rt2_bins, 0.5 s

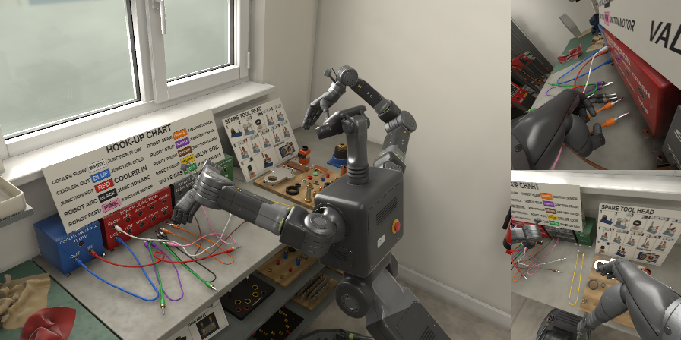R 396 -281 331, -27 55 -79, 94 -3 -34, 96, tips 15 -12 123, 21 106 124, 4 106 125, -13 107 122, -28 104 102. L 622 246 34, 20 13 -97, 19 -98 -10, 6, tips 18 -32 106, 18 -62 107, 6 -44 74, -10 -40 66, -21 -39 59. Base. Camera -436 1108 974, 56 -68 -47, -77 -64 2

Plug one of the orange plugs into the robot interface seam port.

0 128 128 128 128 128 128 0 128 128 128 128 128 128 128 128 128 128 128 128 128 128 128 132 125 106 120 127 128 237 128 128 128 128 128 128 128 128 128 128 128 128 128 128 128 128 128 128
